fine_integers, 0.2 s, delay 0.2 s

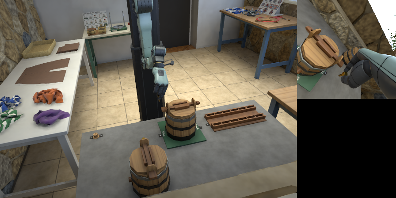R 503 46 259, 5 -27 -96, 98 18 0, 4, tips 19 39 148, 21 71 150, 8 54 76, -13 51 68. Base. Camera 1534 -12 935, -83 -1 -56, 5 100 -8
50291,4590,25892,18695,22319,-2597,391,1936,3937,14847,2130,7103,15023,836,5373,7627,-1345,5072,6786,0,0,0

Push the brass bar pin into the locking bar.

50948,15052,28933,18748,22401,-2593,0,2053,5122,14471,2337,5798,14608,834,5372,7612,-1343,5076,6778,1,0,0
